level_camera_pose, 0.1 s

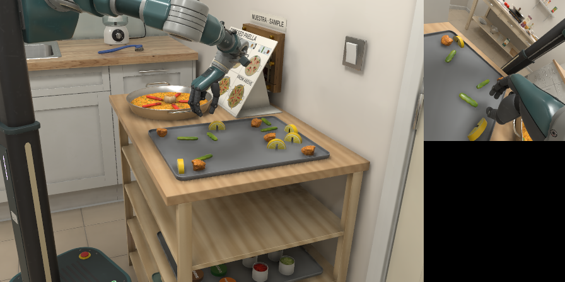R -15 439 1318, 0 100 1, -90 0 -44, 26, tips 15 26 124, 24 67 125, 7 67 126, -10 40 66, -21 39 60. Base. Camera 519, 0 38 93, 100 -1 0
R496610580500600501410500456026t500500500i500500500m500500500r500500500l500500500 B500500500

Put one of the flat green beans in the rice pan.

R501610572500600500408500460026l500500499
